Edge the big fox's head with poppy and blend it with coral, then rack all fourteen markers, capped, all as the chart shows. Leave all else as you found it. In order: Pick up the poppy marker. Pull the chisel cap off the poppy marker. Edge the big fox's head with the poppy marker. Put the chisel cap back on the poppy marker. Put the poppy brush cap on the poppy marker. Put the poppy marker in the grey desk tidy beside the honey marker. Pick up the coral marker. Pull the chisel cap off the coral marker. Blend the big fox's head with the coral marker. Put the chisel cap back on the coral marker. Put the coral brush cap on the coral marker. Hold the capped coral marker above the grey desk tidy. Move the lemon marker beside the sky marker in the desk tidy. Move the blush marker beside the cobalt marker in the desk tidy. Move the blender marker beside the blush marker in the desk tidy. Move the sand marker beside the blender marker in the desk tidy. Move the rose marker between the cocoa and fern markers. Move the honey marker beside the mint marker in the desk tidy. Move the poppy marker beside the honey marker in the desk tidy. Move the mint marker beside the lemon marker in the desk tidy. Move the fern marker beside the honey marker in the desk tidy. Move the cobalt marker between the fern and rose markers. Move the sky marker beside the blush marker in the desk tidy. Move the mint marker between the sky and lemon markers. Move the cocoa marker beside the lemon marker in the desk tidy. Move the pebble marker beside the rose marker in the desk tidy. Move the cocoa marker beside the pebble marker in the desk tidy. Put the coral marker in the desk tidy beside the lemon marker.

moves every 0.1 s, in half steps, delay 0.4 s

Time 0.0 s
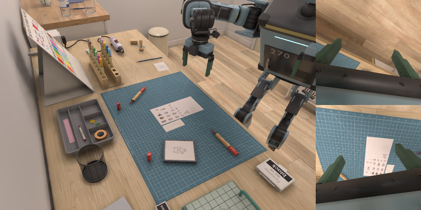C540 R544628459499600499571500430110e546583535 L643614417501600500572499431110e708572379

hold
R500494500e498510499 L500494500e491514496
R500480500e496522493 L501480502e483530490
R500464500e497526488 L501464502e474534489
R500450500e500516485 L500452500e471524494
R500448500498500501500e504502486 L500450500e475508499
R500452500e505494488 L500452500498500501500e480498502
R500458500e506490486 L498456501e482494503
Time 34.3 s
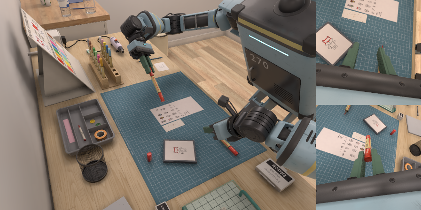C540 R496621445537561429445453431014e525608539 L550641386470574561589497546040e629601306

R473488537514484521500 L538520516446498472500e393464556
R476488534511484518500 L533516513454498476500
R472488541514480521500 L524512510466498485500
R460482557522472527500 L512506505481498491500
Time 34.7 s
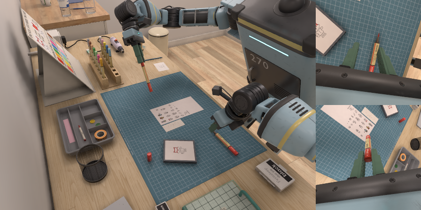C540 R486617459528579446474452416014e523600539 L557645390485594530588498548040e614597310

R446474574531462535500e487448491
R437470587535454536500e491428498 L502500501
R435466592537452535500e496428501
R441474577535458527500e496444495
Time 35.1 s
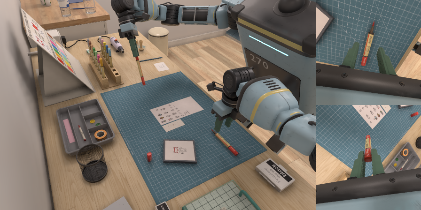C540 R480614468522588459493459409014e521596538 L563648392499600500587501550040e596591320

R445490555527468521500e495464491
R449512527518480513500e491482482
R452534499508490506500
R459544487503496503500
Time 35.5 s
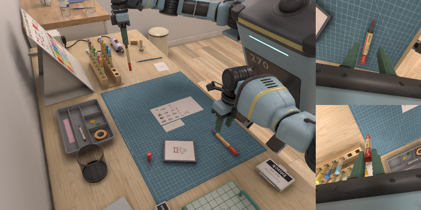C540 R467608486507599488531486406014e519583537 L564648392500600499587500550040e594591322

R469538486
R483524490
R492510494
hold
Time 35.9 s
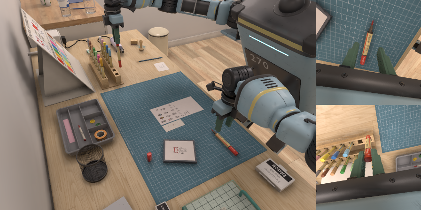C540 R456612490500600500544500410014e517578533 L564648392500600499587500550040e594591322

hold
R500510500498500501500
R499520498
R499524498
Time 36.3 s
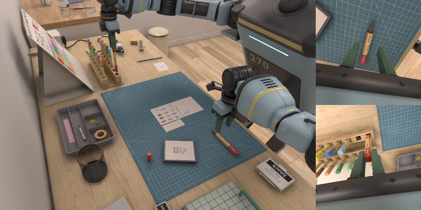C540 R453616489499600500544501410014e516580529 L564648392500600499587500550040e594591322

R500524500
R501540502
R500558500
R500552500
R500534500
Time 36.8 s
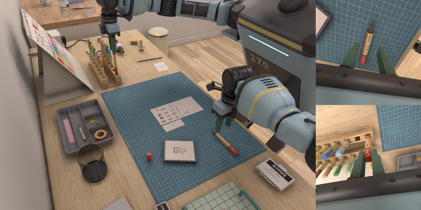C540 R452619488499600499544500410014e516582530 L564648392500600499587500550040e594591322

R502518499
hold
hold
hold
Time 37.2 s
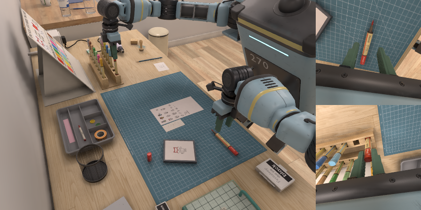C540 R452629489499600499544500410014e516586531 L563648392500600499587500550040e594591322

hold
R500502500500500500514
hold
hold
hold
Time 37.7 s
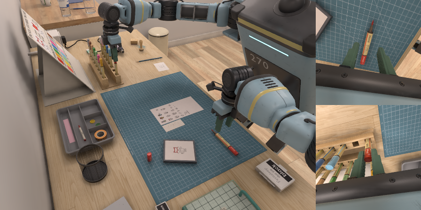C540 R453631489498600499544500410014e517587531 L564648392500600499587500550040e594591322

R500498500 L500502500
R500490500 L499510502
R498478501 L497522505
R500462500 L498536507
R500450500 L496546507500502500500
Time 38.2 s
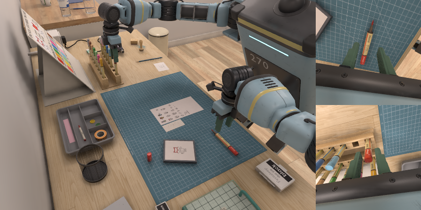C540 R453631489498600499544500410028e517587531 L564648392500600499587500550040e594591322

R499456498 L498548507
R499470498 L499542504
R500488500 L498534501
L498524501
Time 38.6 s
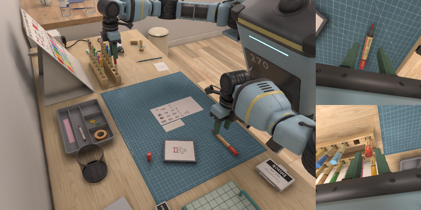C540 R453625489498600499544500410028e516585531 L563654393501600499587500550040e593593323

R500500500 L500514500
L500504500
hold
hold
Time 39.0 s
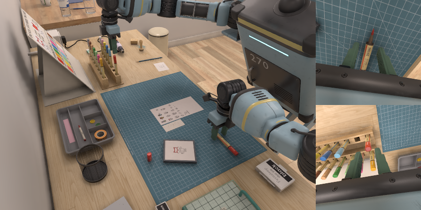C540 R453620488498600499544500410028e516583530 L562662394501600499587500549040e593599324

L500500500500500500460
hold
hold
hold
hold
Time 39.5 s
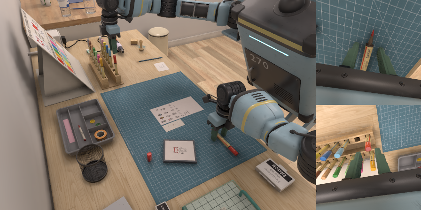C540 R453620488498600499544500410028e516583530 L563663394500600499587500549040e593600325

hold
L500492500
L500478500
L498458501500496500500
L498434501502488499500e495458495
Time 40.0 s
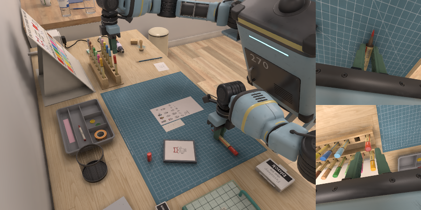C540 R453620488498600499544500410028e516583530 L563663394500600499587500549014e593600325

Re501492502 L494424502506470500500
L488428503513444502500
R505498496498502499513 L487440506521422502500
R515498487497508497500 L483446507525410501500
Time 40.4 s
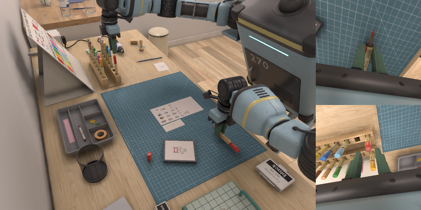C540 R453620488498600499544500410028e516583530 L562657394500600499586500551014e593598324

R532496474495518495500 L483454507526408497500
R552494458489528491500 L483460507529406492500e526498480
R573492444485538485500 L483466507530408489500
R588488431482546482500 L481468507532408487500
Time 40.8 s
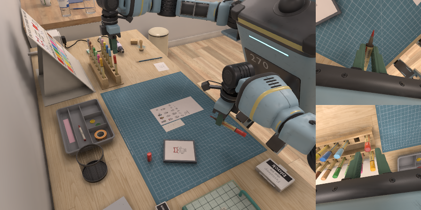C540 R453620488499600498543499410037e516582530 L560642395496599510555494583014e595591321

R596488422480552481500 L483474507534408482500
R598486420481552478500e509506518 L483478507538410479500
R593486425483548478500e509504516 L483484507537414475500
R586486432485544477500e505504511 L483488507538416472500e524512489
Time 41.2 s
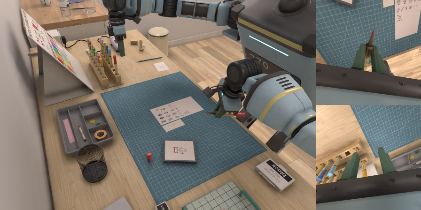C540 R466619478505599489521489403041e517584533 L556634397488596526490473596014e600591317

R568490447488536479500 L485492504536428473500
R545494462491524484500 L488496503529446477500
R537496469494518487500 L492498502522460481500
R539494468494518487500 L493500504517470487500
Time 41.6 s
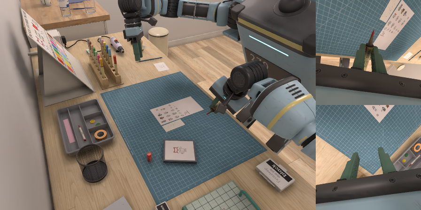C540 R486616461513595473482475405041e519586537 L553630398481589541430459558014e606595314

R552492458491526484500 L493502504520466484500
R571490442489534476500 L490506503528450473500
R586486430489540470500 L488510503536442467500
R593484424490544465500e494504487 L487514504538442466500
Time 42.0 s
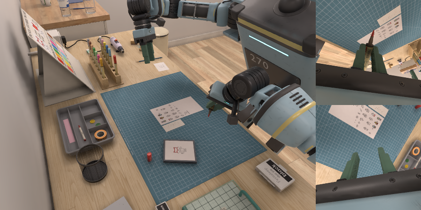C540 R497614453518592465462473411041e520587538 L551629399477583550409463519014e610598312

R596486422491544461500e492502486 L488514503533452470500
R598486422490544459500 L492510502523466479500e515512496
R591490426491538463500 L496506501513482488500
R574496433491532469500
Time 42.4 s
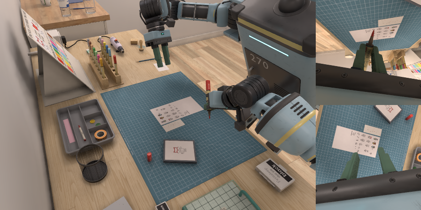C540 R512612440523585453436477427041e520588537 L548630400473576559404483478014e614603312

R556518440494522479500
R538536445 L500500500500500500500
R527548451499502496500
R524552452
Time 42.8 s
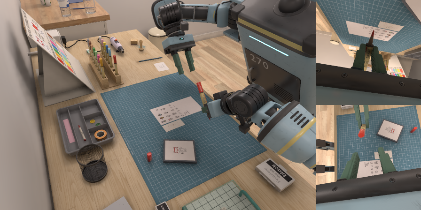C540 R532609424529574440414494450041e517589532 L547632400469571563410500456014e617606311

R521546457
R516534468
R509520481
R502508493
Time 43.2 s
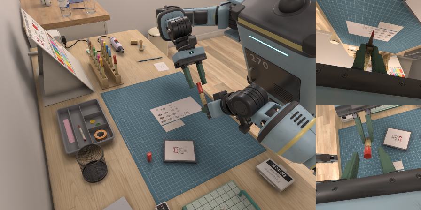C540 R540618413531571436410500456041e514594523 L547632400469571563410500456014e617606311

hold
hold
hold
R503506495
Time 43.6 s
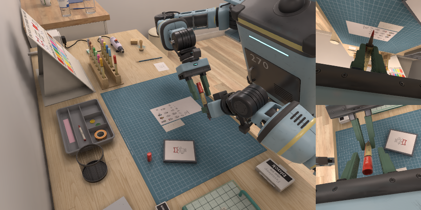C540 R543624407531571436410500456041e513599516 L547632400469571563410500456014e617606311

R507514488501502502500
R510518483
R510518483
R508516485
R507514488
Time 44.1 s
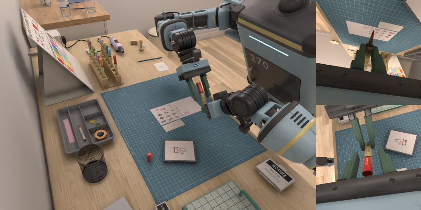C540 R544625406530571436410499457041e513599516 L547632400469571563410500456014e617606311

R504508493
hold
hold
R499502498500500500460 L499498502500500500500
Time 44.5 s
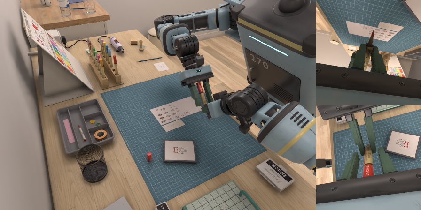C540 R546629402529571436410499457041e513601512 L547632400469571563410500456014e617606311

R501502498502500499460
R502502499502500499460
R502502499500500500472
hold
hold
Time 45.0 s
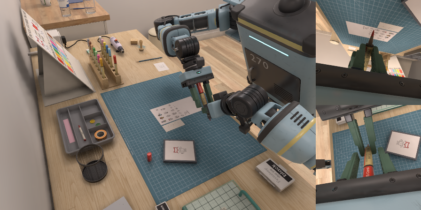C540 R546629402529571436410499457035e513602511 L547632400469571563410501456014e617606311

hold
hold
L499498502500500500522
hold
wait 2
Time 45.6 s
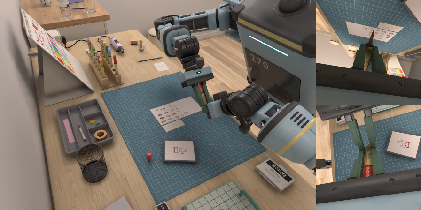C540 R546629402530571436410499457015e513602511 L547632400470571563410500456014e617606311

R497494505 L503496495
R494484514 L505488488
R486478516503498503500 L509476474498498501500
R476480509510496507500e492468494 L515462456496498499500
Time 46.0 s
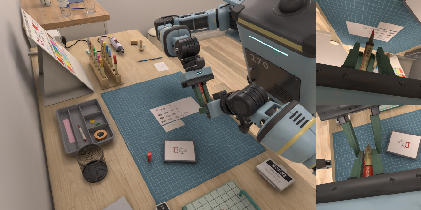C540 R546629402529571436410499457015e513602511 L547632400470572563410500456036e617606311

R464494490521492515500e486460458 L514464434485494500500
R452510464531488522500e483458413 L508478410473488499500
R443524446540484530500e488450377 L499490394461482501500
R434528436547480534500 L496496385454480501500
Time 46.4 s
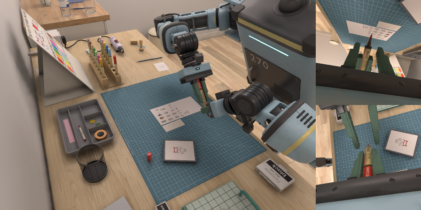C540 R544626404529573438410498457015e513600513 L548629396469572562410500455036e619604310

R431528434550480536500 L497496388454480501500
R436526437549480532500 L497496403461482501500
R445526447543482527500 L498496428469486501500
R458532462531488520500 L499498452479490500500
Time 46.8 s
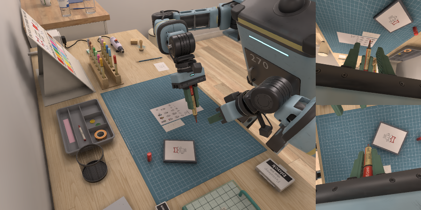C540 R533629396520590460415495447015e510591497 L550624377464583541415489448036e626595305

R475536478518494512500 L499500475487496499500
R487538491508496506500 L499500490494498500500
R497530497
R500516500
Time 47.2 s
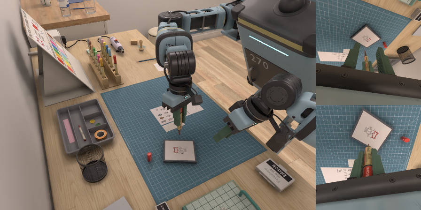C540 R520635384503600494424498434015e516582466 L549623358460591514422474443036e630590304

hold
hold
hold
R502506491
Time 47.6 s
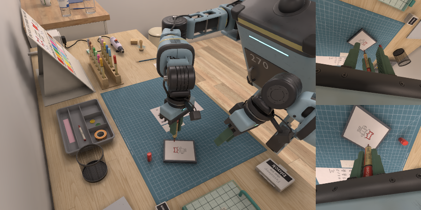C540 R517641382499600500426499433015e519584459 L549623356460591510423472443036e630589303

R503514480
R503520474
R502518477
R501510487
hold
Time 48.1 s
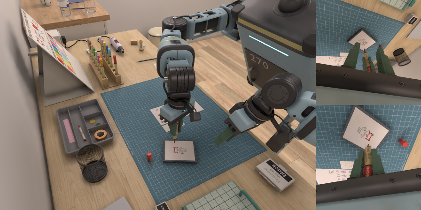C540 R518642381499600500426499433015e520585458 L549623356460591510423472443036e630589303

R500500500
hold
hold
R498504501
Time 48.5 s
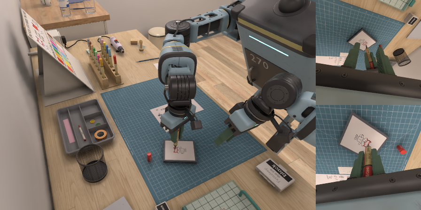C540 R518645377499600500426499433015e522587454 L549623356460591510423472443036e630589303

R498506501
R498506501
R499506498
hold
R500502500
R500502500
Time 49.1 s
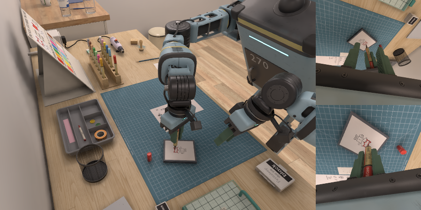C540 R518646377499600500426499433015e522587454 L549623356460591510423472443036e630589303

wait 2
R501502504
R500502508
R501502510e494494508
R500502508
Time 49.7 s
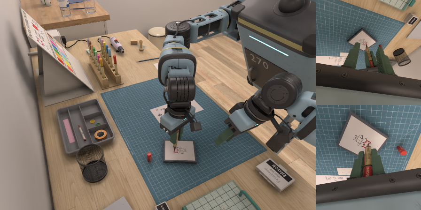C540 R518647377499600500426499433015e523588453 L549623356460591510423472443036e630589303

R500502506
R500502506
R498502507
R496502507
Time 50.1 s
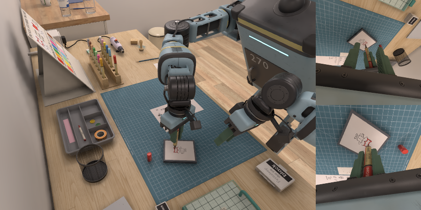C540 R518647378499600500426499433015e522587455 L549623356460591510423472443036e630589303

R493502506
R495502504
R499502502
R503502503
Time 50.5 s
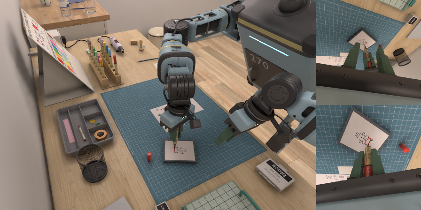C540 R518647379499600500426499433015e521587456 L549623356460591510423472443036e630589303

R507502502
R508502500
R510502497
R510502497
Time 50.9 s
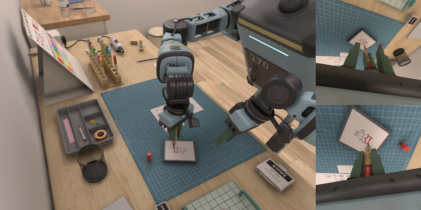C540 R517647380499600500426499433015e521587457 L549623356460591510423472443036e630589303

R512502499
R512502499
R510502499
R507502502
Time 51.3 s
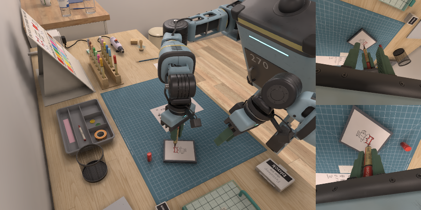C540 R518647380498600500426499433015e520587457 L549623356460591510423472443036e630589303

R502502501
R499502496
R496502493
R495502491
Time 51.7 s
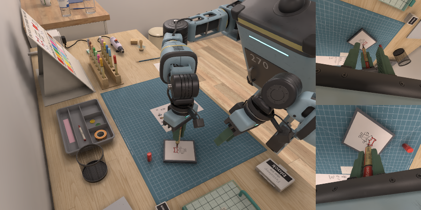C540 R520647380498600500426499433015e521587457 L549623356460591510423472443036e630589303

R495502491
R498502492
R502502491
R504502491
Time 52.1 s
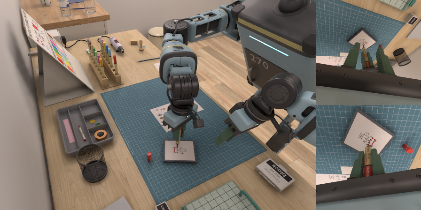C540 R520647380499600500426499433015e521587456 L549623356460591510423472443036e630589303

R506502492
R507502494
R507502496
R506502498
